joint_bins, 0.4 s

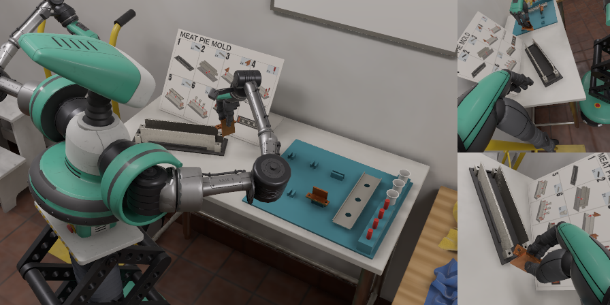R joints 92 31 -70 97 93 -74 -17, 487 18 139, 2 -6 -100, 16 99 -6, 0, tips 15 38 124, 24 53 125, 6 53 125, -10 43 56, -22 42 51. L joints 107 117 -70 105 134 -105 -43, 245 461 229, -19 -15 -97, -62 78 0, 96, tips 15 12 123, 21 -106 124, 4 -106 125, -13 -107 122, -28 -104 102. Torso joints 215. Base. Camera -377 -1020 1105, 50 59 -63, 77 -63 2

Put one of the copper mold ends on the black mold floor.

133 82 121 116 138 122 105 0 128 128 128 128 128 128 128 128 128 128 128 128 128 128 128 128 128 128 128 128 128 128 255 128 128 128 128 128 128 128 128 128 128 128 128 128 128 128 128 128 128 128
